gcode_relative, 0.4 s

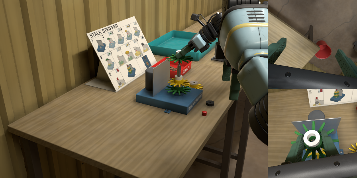R 546 -389 222, 73 -22 -65, -28 -96 2, 38. L 428 57 287, 0 0 -100, 0 100 0, 110. Base. Camera 586 820 629, 11 -90 -42, -99 -12 -2

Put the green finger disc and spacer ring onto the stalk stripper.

T1 G91 G1 X0.1 Y0.0 Z-32.7 A0.0 B0.0 C0.0 S0.2
